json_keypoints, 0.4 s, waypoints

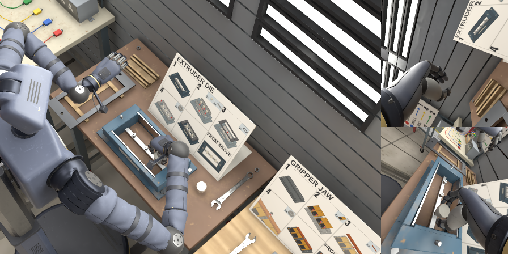R 428 -113 922, 0 -1 -100, 12 99 -1, 42, tips 15 18 124, 24 75 126, 6 75 126, -10 41 61, -22 39 56. L 520 235 1052, 71 41 -57, -69 26 -67, 20, tips 15 -29 124, 21 -64 125, 4 -64 125, -12 -65 121, -28 -66 109. Base. Camera -118 -780 2677, 36 34 -87, 76 -65 6
{"right": {"points": [428.1, -110.9, 1042.3, 423.8, -143.3, 922.7, 431.4, -81.8, 921.9], "thumb": [15.4, 18.2, 124.5], "index": [24.0, 75.2, 125.5], "middle": [6.2, 75.2, 125.6], "ring": [-10.4, 41.4, 61.5], "little": [-21.9, 39.4, 56.3]}, "left": {"points": [434.5, 186.1, 1120.5, 505.7, 240.3, 1038.1, 533.6, 229.7, 1065.0], "thumb": [15.0, -29.1, 124.3], "index": [20.8, -64.3, 125.3], "middle": [3.8, -64.2, 125.0], "ring": [-12.3, -64.9, 121.3], "little": [-28.1, -66.4, 109.4]}, "base": [0.0, 0.0, 0.000]}

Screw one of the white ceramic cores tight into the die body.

{"right": {"points": [427.1, -110.3, 1042.8, 449.3, -132.8, 922.9, 404.6, -89.6, 922.7], "thumb": [15.3, 18.1, 124.5], "index": [24.0, 75.4, 125.5], "middle": [6.2, 74.7, 125.6], "ring": [-10.0, 40.0, 65.7], "little": [-21.4, 39.5, 58.2]}, "left": {"points": [434.5, 186.5, 1120.4, 505.8, 240.6, 1038.1, 533.4, 230.1, 1064.7], "thumb": [15.1, -29.1, 124.3], "ring": [-12.4, -64.5, 121.4], "little": [-28.0, -66.5, 109.4]}, "base": [0.1, 0.0, 0.000]}
